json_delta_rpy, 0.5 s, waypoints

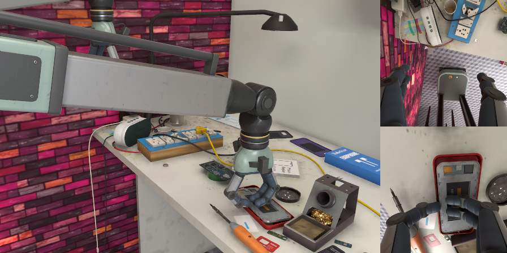R 715 -285 11, 2 -1 -100, 94 -35 3, 8, tips 0 -14 129, 12 11 131, -12 11 131. L 635 173 239, 0 0 -100, 0 -100 0, 126, tips 0 75 145, 12 -74 147, -12 -74 147. Camera 148 -692 440, 64 69 -34, 73 -68 1

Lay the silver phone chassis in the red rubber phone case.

{"right": {"position": {"x": -0.1, "y": 0.1, "z": -0.1}, "grip": 0.12, "thumb": {"thumb_x": 0.0, "thumb_y": -4.1, "thumb_z": -0.2}, "index": {"index_x": 0.0, "index_y": 4.2, "index_z": 0.1}, "middle": {"middle_x": 0.0, "middle_y": 4.2, "middle_z": 0.0}}, "left": {"position": {"x": -0.1, "y": 0.2, "z": 0.0}}}
